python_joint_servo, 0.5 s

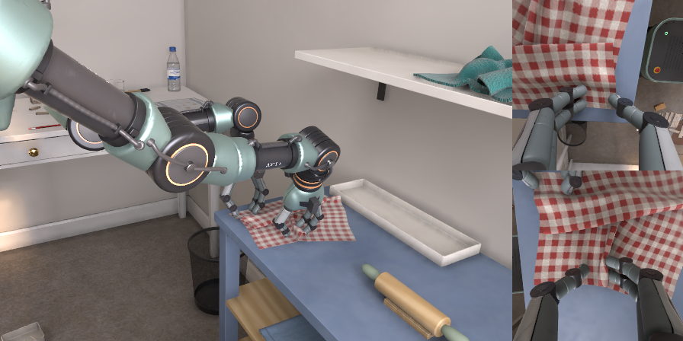R joints 42 -15 39 8 -74 9, 628 -7 20, 10 34 -93, 100 -3 9, 24, tips 0 -20 145, 12 19 147, -12 22 147. L joints 29 -11 65 -6 -93 5, 571 128 17, 2 -7 -100, -100 -1 -2, 31, tips 0 24 145, 12 -23 147, -12 -23 146. Torso joints 727. Base. Camera 121 -727 529, 45 80 -39, 88 -47 3
right.servo_j([0.741, -0.261, 0.687, 0.141, -1.288, 0.152])
right.gripper.move(0.024)
right.move_thumb(0.000, -0.020, 0.145)
right.move_index(0.012, 0.019, 0.147)
right.move_middle(-0.012, 0.022, 0.147)
left.servo_j([0.507, -0.196, 1.139, -0.104, -1.627, 0.092])
left.gripper.move(0.031)
left.move_thumb(0.000, 0.024, 0.145)
left.move_index(0.012, -0.023, 0.147)
left.move_middle(-0.012, -0.023, 0.146)
torso.move(0.727)
base.move(0.000, 0.000, 0.000)

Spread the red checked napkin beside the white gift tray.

right.servo_j([0.695, -0.267, 0.762, 0.127, -1.309, 0.151])
right.gripper.move(0.006)
right.move_thumb(0.000, -0.011, 0.145)
right.move_index(0.012, 0.010, 0.147)
right.move_middle(-0.012, 0.012, 0.147)
left.servo_j([0.508, -0.194, 1.130, -0.102, -1.621, 0.092])
left.gripper.move(0.034)
left.move_thumb(0.000, 0.026, 0.146)
left.move_index(0.012, -0.024, 0.147)
left.move_middle(-0.012, -0.025, 0.147)
